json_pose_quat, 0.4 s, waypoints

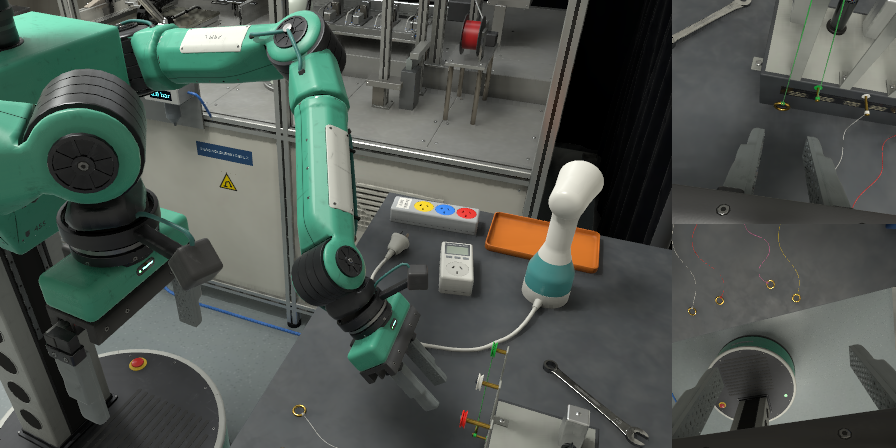R 598 -322 319, 0 0 -100, 0 -100 0, 110. L 788 -52 89, 70 5 -71, 7 -100 0, 34. Camera 899 -569 699, -36 74 -56, 90 44 0
{"right": {"position": [0.598, -0.322, 0.319], "rotation": [0.000, -1.000, 0.000, 0.001], "gripper": 0.110}, "left": {"position": [0.788, -0.052, 0.089], "rotation": [0.011, -0.925, -0.032, -0.378], "gripper": 0.034}}

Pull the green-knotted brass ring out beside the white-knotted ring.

{"right": {"position": [0.598, -0.321, 0.320]}, "left": {"position": [0.798, -0.053, 0.079], "rotation": [0.010, -0.924, -0.032, -0.382]}}
